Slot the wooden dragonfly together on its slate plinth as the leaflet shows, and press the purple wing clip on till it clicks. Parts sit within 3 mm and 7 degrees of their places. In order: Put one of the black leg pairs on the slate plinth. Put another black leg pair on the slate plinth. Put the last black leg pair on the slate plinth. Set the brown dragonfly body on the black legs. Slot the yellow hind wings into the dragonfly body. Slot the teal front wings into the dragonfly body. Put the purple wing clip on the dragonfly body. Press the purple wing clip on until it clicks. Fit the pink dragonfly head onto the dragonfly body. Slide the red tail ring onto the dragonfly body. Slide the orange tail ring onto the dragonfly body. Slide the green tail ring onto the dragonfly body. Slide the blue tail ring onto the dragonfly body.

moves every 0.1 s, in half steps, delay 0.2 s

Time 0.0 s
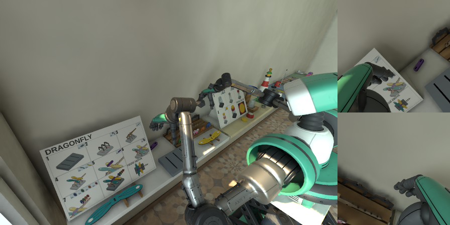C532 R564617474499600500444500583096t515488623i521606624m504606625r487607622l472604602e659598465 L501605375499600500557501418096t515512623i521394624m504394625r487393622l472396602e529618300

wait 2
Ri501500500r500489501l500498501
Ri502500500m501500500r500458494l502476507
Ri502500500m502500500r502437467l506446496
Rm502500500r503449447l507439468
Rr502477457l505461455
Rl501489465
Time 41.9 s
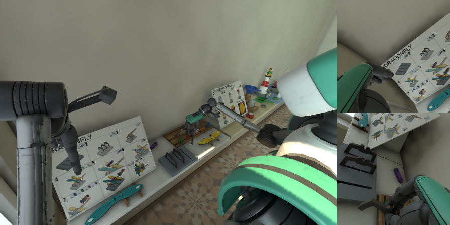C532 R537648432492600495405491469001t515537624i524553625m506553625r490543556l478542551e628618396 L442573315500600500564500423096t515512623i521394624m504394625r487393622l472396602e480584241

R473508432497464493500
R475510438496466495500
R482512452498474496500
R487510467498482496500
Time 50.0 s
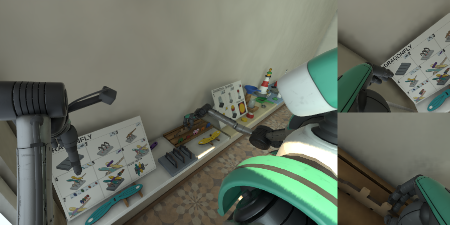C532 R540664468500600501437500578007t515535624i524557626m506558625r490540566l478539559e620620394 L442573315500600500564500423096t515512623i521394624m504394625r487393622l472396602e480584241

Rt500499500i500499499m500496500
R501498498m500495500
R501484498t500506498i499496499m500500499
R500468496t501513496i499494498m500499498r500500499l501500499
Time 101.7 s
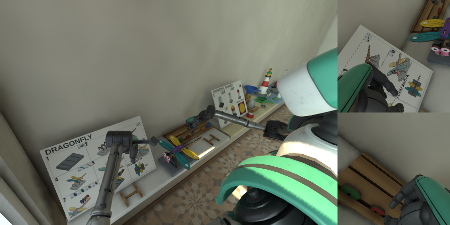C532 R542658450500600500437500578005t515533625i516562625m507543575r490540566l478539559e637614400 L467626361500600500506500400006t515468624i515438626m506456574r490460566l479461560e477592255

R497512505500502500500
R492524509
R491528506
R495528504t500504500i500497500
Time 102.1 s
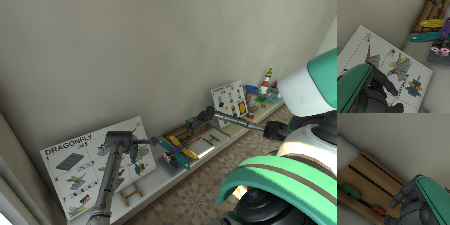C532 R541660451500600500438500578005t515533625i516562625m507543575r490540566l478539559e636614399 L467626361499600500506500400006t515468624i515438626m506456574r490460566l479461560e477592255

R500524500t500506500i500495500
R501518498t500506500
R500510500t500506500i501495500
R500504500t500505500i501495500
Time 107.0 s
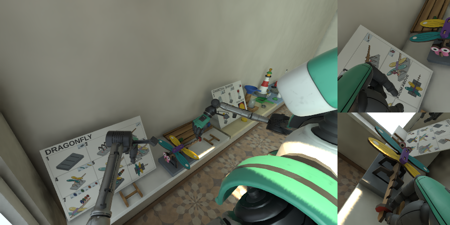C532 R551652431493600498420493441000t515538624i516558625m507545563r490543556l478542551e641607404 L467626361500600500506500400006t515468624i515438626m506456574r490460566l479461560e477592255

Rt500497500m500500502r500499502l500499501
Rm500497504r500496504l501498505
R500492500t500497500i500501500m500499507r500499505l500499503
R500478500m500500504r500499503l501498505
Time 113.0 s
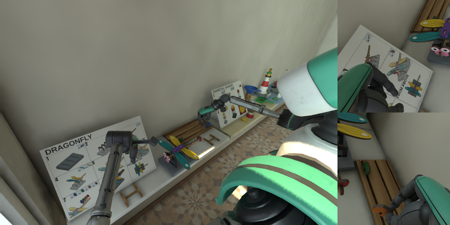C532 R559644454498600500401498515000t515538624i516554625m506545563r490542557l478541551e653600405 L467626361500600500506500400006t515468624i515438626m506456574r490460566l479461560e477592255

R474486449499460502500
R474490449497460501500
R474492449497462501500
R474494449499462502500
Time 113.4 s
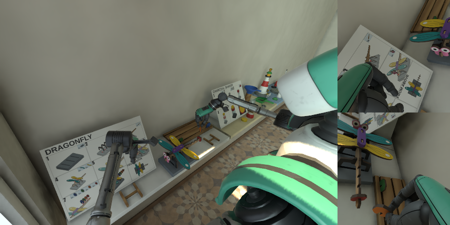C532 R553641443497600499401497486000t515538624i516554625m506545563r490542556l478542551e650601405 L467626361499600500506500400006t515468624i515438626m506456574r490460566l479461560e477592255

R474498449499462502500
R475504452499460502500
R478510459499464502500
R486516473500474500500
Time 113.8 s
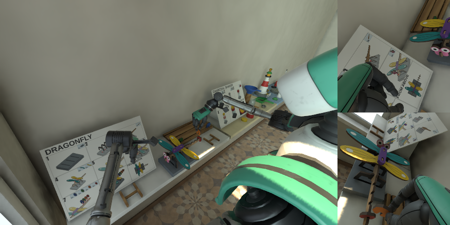C532 R547640431496600497410495456000t515538624i516554625m506545563r490542556l478542551e642603406 L467626361499600500506500400006t515468624i515438626m506456574r490460566l479461560e477592255

R495516485500484500500
R499508495499492502500
hold
R500500500
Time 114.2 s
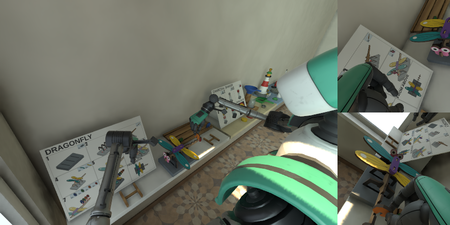C532 R545643427496600497418494444000t515538624i516554625m506545563r490542556l478542551e639604406 L467626361500600500506500400006t515468624i515438626m506456574r490460566l479461560e477592255

hold
R500502500501500498500
R500508500
R500512500504500498500
R501512498
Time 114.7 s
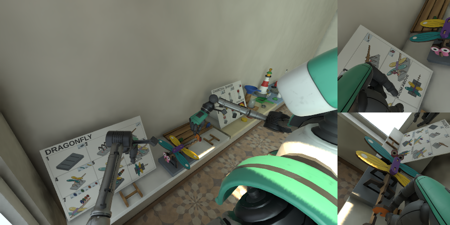C532 R545643427496600497418495444000t515538624i516554625m506545563r490542556l478542551e638604406 L467626361500600500506500400006t515468624i515438626m506456574r490460566l479461560e477592255

R499510497
R500516500
R500520500t502506498i501493498
R500520500t500501500i500499500
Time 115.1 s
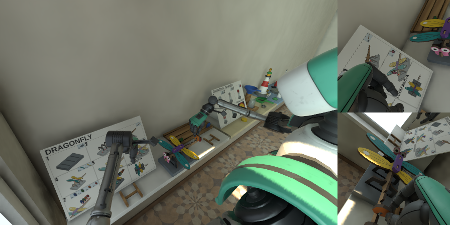C532 R545646427497600498418496443000t515538624i516554625m506545563r490542556l478542551e638605406 L467626361500600500506500400006t515468624i515438626m506456574r490460566l479461560e477592255

R500516500t500499500i500501500
R500512500t500499500i500501500
R500510500t500498500i500502500
Rt500498500i500503500
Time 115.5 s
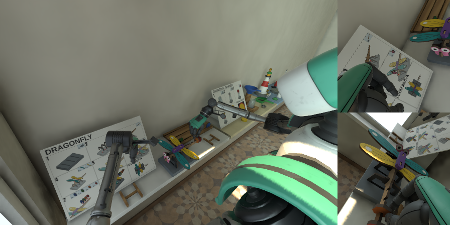C532 R545650427497600498418496443000t515537624i516555626m506545563r490542556l478542551e638606405 L467626361500600500506500400006t515468624i515438626m506456574r490460566l479461560e477592255

Rt500497500
Rt500498500i499503500m500500502r500498502l500499501
Rm500501504r500498506l501498505
Rt500501500i499501500m500500504
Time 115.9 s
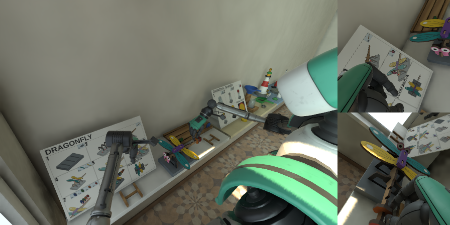C532 R545651427497600498418496443002t515534624i516558626m506545563r490542556l478542551e638607405 L467626361500600500506500400006t515468624i515438626m506456574r490460566l479461560e477592255

R500490500500502500500t501499500i500502500m500501503
R500474500t500499500m500500502r500500502l500500502
R496470502500510500500m500500502r500500502
R492480505498522499500t500499500m500498505r500500502l500500502e511490505
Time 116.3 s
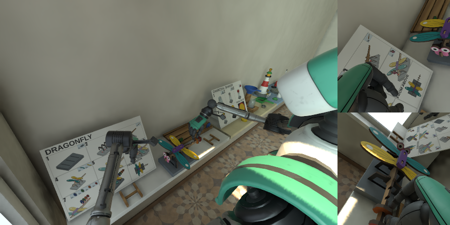C532 R545650427497600498417496444004t515534624i516561626m507546568r490540562l479540556e638606405 L467626361500600500506500400006t515468624i515438626m506456574r490460566l479461560e477592255

R488492509498532499500r500500502
R484496511500538500500m500499504r500500502l500500502
R481498512500540500500r500500502
R481500512500540500500
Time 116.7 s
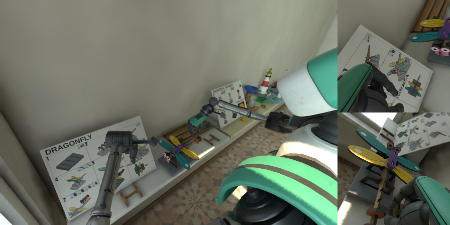C532 R544646428497600498410497456005t515533624i516561626m507544572r490540564l478540557e640605406 L467626361500600500506500400006t515468624i515438626m506456574r490460566l479461560e477592255

R481502512501538498500l501499501
R481504512501538498500
R481504512500540500500
R483504513500540500500
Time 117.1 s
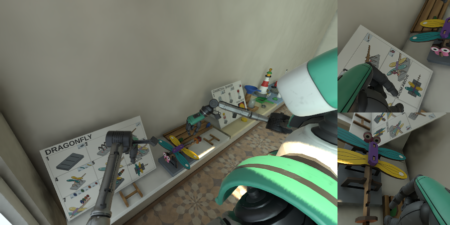C532 R539646431498600499401498487005t515533624i516561626m507544574r490540566l478539559e641606405 L467626361500600500506500400006t515468624i515438626m506456574r490460566l479461560e477592255

R483504513502540501500
R482506510501540498500
R482508510501538498500
R483506513501538498500
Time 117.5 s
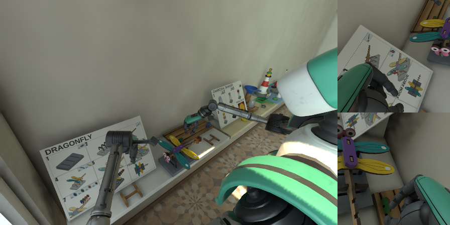C532 R535647434498600499401498516005t515533624i516561626m507544574r490540566l479539559e639607404 L467626361499600500506500400006t515468624i515438626m506456574r490460566l479461560e477592255

R484508511500540500500
R484510511500540500500
R485512510501540498500
R485514510501540498500
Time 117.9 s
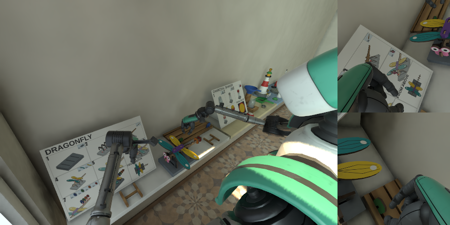C532 R532649436499600499408499540005t515533624i516561626m507544574r490540566l479539559e636609403 L467626361500600500506500400006t515468624i515438626m506456574r490460566l479461560e477592255

R486516508501538498500
R489516507501538498500
R494514506503532499500
R497512501502524501500
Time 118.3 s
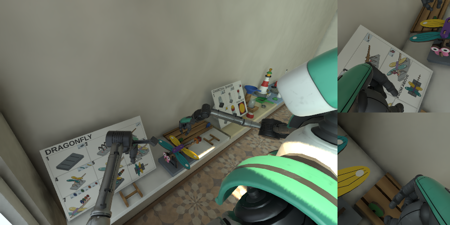C532 R529652438500600499426500567005t515533624i516561626m507544574r490540566l479539559e629613401 L467626361499600500506500400006t515468624i515438626m506456574r490460566l479461560e477592255

R500508500500514500500
hold
hold
R499502502
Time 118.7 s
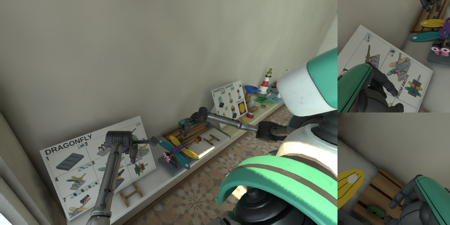C532 R528655439500600500437500578005t515533624i516561626m507544574r490540566l479539559e627615399 L467626361500600500506500400006t515468624i515438626m506456574r490460566l479461560e477592255

R495512504501500498500
R493524508
R493528508
R498528503500502500500t500502500i500496500
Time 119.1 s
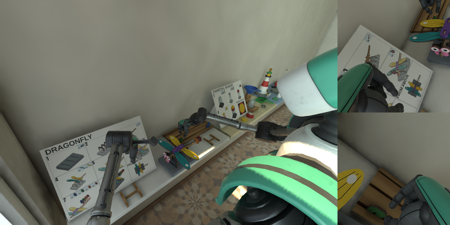C532 R527657440500600500437500578005t515533624i516561626m507544574r490540566l479539559e626615399 L467626361499600500506500400006t515468624i515438626m506456574r490460566l479461560e477592255

R500524500t500504500i500494500
R500520500t500504500i500493499
R500512500t500504500i501493499
Rt500504500i501494499
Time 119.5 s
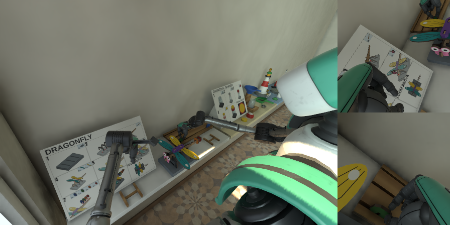C532 R527662440501600500438500578000t515536624i516556626m507544574r490540566l479539559e625617398 L467626361500600500506500400006t515468624i515438626m506456574r490460566l479461560e477592255

Rt500502499i500498499
Rt501506498i501495498m500500499r500500498l500500499
R500498500t501511496i502491496m500500497r500500497l501500497
R500484500500498500500i502490496
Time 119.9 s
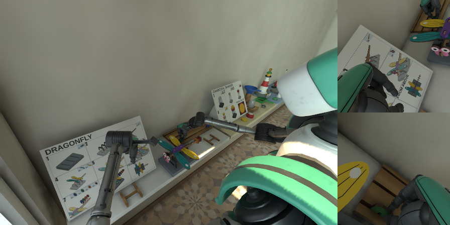C532 R527663440500600500438500578000t515536624i516554626m507544574r490540566l479539559e625617398 L467626361500600500506500400006t515468624i515438626m506456574r490460566l479461560e477592255

R501470498500494500500i502489496m500500497r500500497l501501497
R503468499502484501500m500500497r500500497e514484515
R502472497499474502500t501510497m500500497l500500498
R505472496499466502500m500500497r500500497l500500498
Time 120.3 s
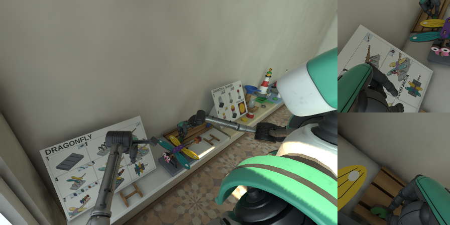C532 R527659440500600501434500575000t515537624i517553625m507544570r490540562l479540556e626615399 L467626361500600500506500400006t515468624i515438626m506456574r490460566l479461560e477592255

R506472494499462502500
R507472492499460502500i501490496m500500497r500501497l500501498
R507474488499460502500
R508474486499460502500t502510496m500500497r500501498l500501498
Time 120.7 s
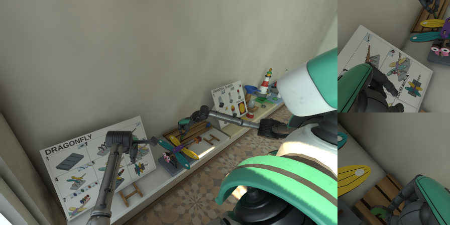C532 R528653439499600500416499555000t515537624i517553625m507544566r490540559l479540553e631611402 L467626361500600500506500400006t515468624i515438626m506456574r490460566l479461560e477592255

R511476486499460502500
R514476485499460502500
R515478483499460502500m500501499r500501499l500501499
R515480483499462502500
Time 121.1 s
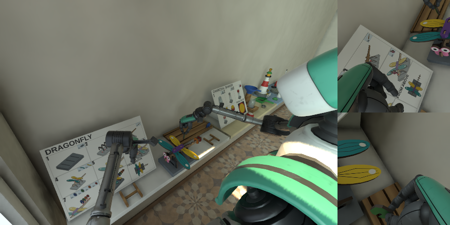C532 R530648436498600500404498528000t515537624i516553625m507544564r490541557l478541552e635608404 L467626361500600500506500400006t515468624i515438626m506456574r490460566l479461560e477592255

R513482482499462502500
R514484481499460502500t502511497r499501499
R516484482499460502500
R517486480500460500500
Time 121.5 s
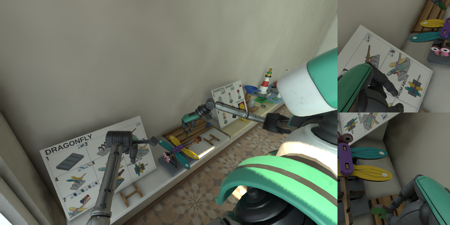C532 R533644432497600499400497500000t515537624i516553625m507545563r490542556l478542551e637606406 L467626361500600500506500400006t515468624i515438626m506456574r490460566l479461560e477592255

R515488479500460500500
R516490477499460502500
R516490477497462501500
R518492478497462501500
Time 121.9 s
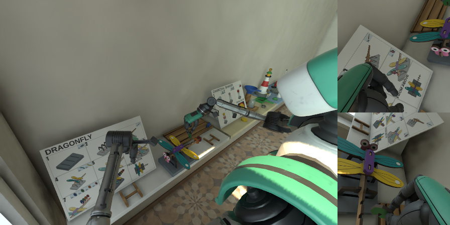C532 R536642427496600499404496471000t515537624i516553625m507545563r489543556l478542551e637605406 L467626361500600500506500400006t515468624i515438626m506456574r490460566l479461560e477592255

R517496480499462502500
R512502484500470500500
R506504490500480500500
R503504495500490500500
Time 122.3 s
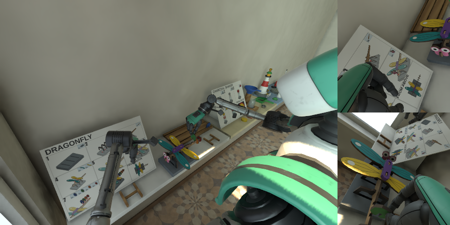C532 R540641424495600497414495449000t515537624i516553625m507545563r489543556l478542551e637604407 L467626361500600500506500400006t515468624i515438626m506456574r490460566l479461560e477592255

hold
R500500500498500499500
R500500500
hold
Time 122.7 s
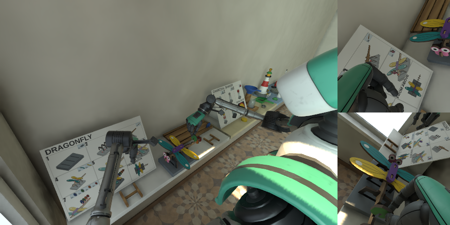C532 R540641423496600497418495444000t515537624i516553625m507545563r489543556l478542551e635604407 L467626361500600500506500400006t515468624i515438626m506456574r490460566l479461560e477592255

hold
R500504500
R500510500
R500512500501500498500
R500510500
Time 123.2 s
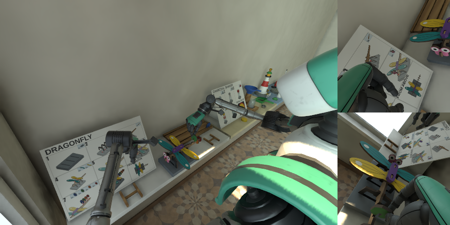C532 R540642423496600496418495444000t515537624i516553625m507545563r489543556l478542551e635605406 L467626361500600500506500400006t515468624i515438626m506456574r490460566l479461560e477592255

R500510500
R501514498
R501518498
R500520500t502508498i501493498
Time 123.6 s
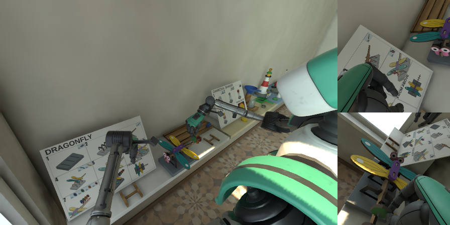C532 R540645423497600497418496444000t515537624i516553625m507545563r489543556l478542551e635605406 L467626361500600500506500400006t515468624i515438626m506456574r490460566l479461560e477592255

R500518500t501503499i501498499
R500514500t500499500i500501500
R500510500t500498500
R500508500t500498500i499501500
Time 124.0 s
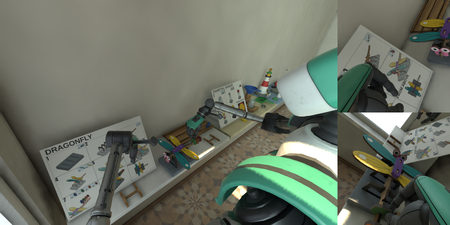C532 R540648423497600497417496444000t515537624i517554625m507545563r489543556l478542551e635607405 L467626361500600500506500400006t515468624i515438626m506456574r490460566l479461560e477592255

R500506500t500498500i499502500
Rt500498500i500503500
Ri499504500m500500502r500499501l500499501
Rm500501504r501497503
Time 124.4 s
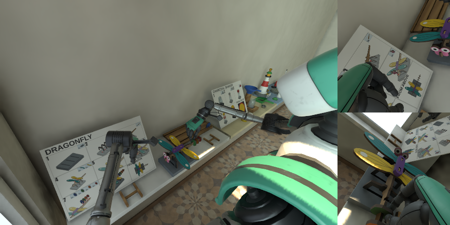C532 R540650423497600497418496444001t515534624i516556625m507545563r489543556l478542551e635607405 L467626361500600500506500400006t515468624i515438626m506456574r490460566l479461560e477592255

Rm500499507r500498506l501498505
Ri500501500m500499504l501499503
Ri500501500m500498505r500500503l501499506
Rm499499504r500500502
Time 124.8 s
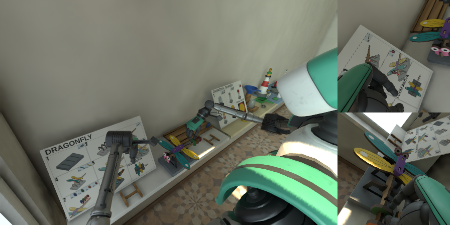C532 R540650423497600497418496444004t515533624i516560625m507545568r490540560l478540554e635607405 L467626361500600500506500400006t515468624i515438626m506456574r490460566l479461560e477592255

R501498498t500499500i500501500r500500502l500499504
R500486500500502500500m500500502r500500502
R503470502500504500500r500500502
R513468517500512500500m500500501r500500502
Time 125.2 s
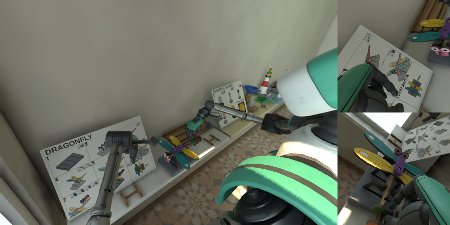C532 R540650423497600497417496444004t515533624i516561625m506543573r490540563l478539559e635607405 L467626361500600500506500400006t515468624i515438626m506456574r490460566l479461560e477592255

R526476534500524500500l501500500e535482505
R537486548500534500500
R540490554500538500500
R542494558501540498500
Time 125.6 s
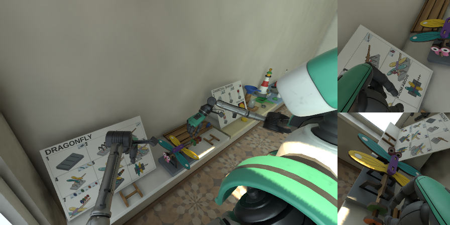C532 R544644428497600497411496454004t515533624i516561625m506543574r490540565l479539559e641604406 L467626361500600500506500400006t515468624i515438626m506456574r490460566l479461560e477592255

R542494558501540498500
R542496558501538498500
R543498556498538499500
R542498558501540498500
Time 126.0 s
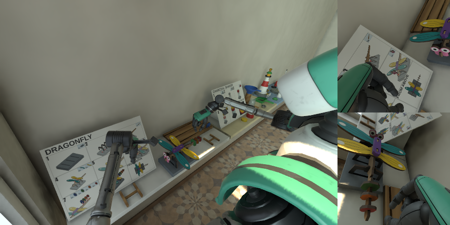C532 R552643440497600498402497482004t515533624i516561625m506543574r490540565l479539559e650601405 L467626361500600500506500400006t515468624i515438626m506456574r490460566l479461560e477592255

R542500558501540498500
R542500558501540498500
R542502558501540498500
R543504556501538498500
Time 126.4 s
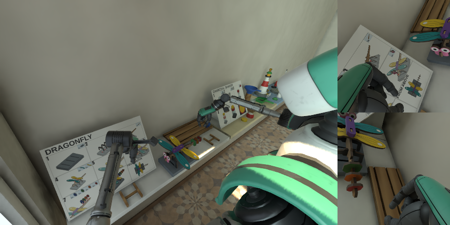C532 R561643452497600499401498510004t515533624i516561625m506543574r490540565l479539559e656598404 L467626361500600500506500400006t515468624i515438626m506456574r490460566l479461560e477592255

R543504556501538498500
R542506558501540498500
R542508558501540498500
R540512557501538498500
